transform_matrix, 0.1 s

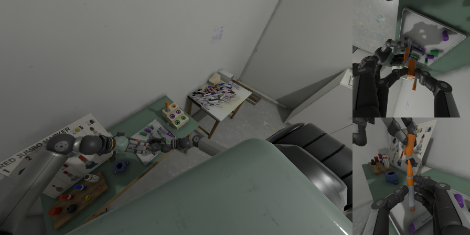R 443 4 92, 41 90 -15, 91 -40 8, 9, tips 0 -14 144, 23 13 146, 0 12 146, -23 12 146. L 457 57 189, 17 -57 -80, 84 51 -18, 11, tips 0 16 144, 23 -77 146, 0 -13 146, -23 -78 145. Base. Camera 119 -31 806, 52 -25 -82, -43 -90 0
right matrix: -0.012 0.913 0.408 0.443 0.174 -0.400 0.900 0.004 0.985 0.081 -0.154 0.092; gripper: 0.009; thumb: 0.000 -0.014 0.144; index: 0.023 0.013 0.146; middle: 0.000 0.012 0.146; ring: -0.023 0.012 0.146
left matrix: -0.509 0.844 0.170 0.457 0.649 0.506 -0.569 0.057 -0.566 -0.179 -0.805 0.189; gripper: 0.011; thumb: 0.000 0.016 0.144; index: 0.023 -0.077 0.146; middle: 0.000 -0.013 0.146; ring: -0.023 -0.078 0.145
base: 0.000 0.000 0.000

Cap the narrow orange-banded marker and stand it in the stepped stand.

right matrix: 0.166 0.893 0.418 0.444 0.031 -0.428 0.903 0.003 0.986 -0.137 -0.099 0.079; gripper: 0.000; thumb: 0.000 0.013 0.129; index: 0.023 -0.002 0.140; middle: 0.000 -0.003 0.139; ring: -0.023 -0.003 0.139
left matrix: -0.509 0.843 0.174 0.461 0.648 0.508 -0.568 0.029 -0.567 -0.177 -0.805 0.179; gripper: 0.000; thumb: 0.000 0.002 0.139; index: 0.023 -0.078 0.145; middle: 0.000 0.009 0.135
